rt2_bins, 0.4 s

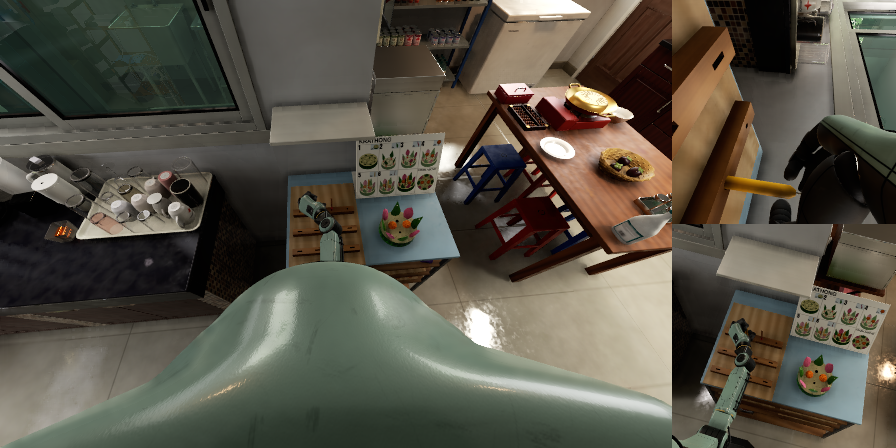R 727 41 99, 80 -25 -54, 38 91 14, 14, tips 22 33 128, 23 80 131, 8 52 90, -14 48 80. Camera 97 -5 952, 50 -4 -86, -8 -100 0

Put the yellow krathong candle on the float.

0 128 128 128 128 128 128 241 128 132 129 128 124 128 128 128 128 128 128 128
